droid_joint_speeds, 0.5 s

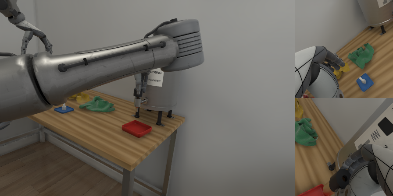R joints 100 54 -90 79 -78 49 -169, 712 -81 1003, 0 0 -100, 82 57 0, 36, tips 15 27 134, 25 79 135, 6 78 135, -11 73 132. L joints 48 97 -5 119 -85 92 -139, 443 345 1131, 0 0 -100, -100 0 0, 99, tips 9 6 134, 25 -108 136, 6 -109 135, -11 -109 131. Torso joints 605. Camera 40 -595 1226, 79 54 -29, 58 -80 10

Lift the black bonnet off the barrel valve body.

[0.14, 0.25, 0.01, 0.10, 0.01, 0.18, 0.14, 0.80, 0.000, 0.000, 0.000, 0.000, 0.000, 0.000, 0.000, 0.000, 0.000, 0.000, 0.000, 0.000, 0.78, -0.69, -0.69, -0.03, -0.40, 0.28, 0.37, 0.41, 0.006, -0.034, 0.000, 0.000, 0.034, 0.000, 0.000, 0.036, 0.000, 0.000, 0.036, 0.000, -0.001]
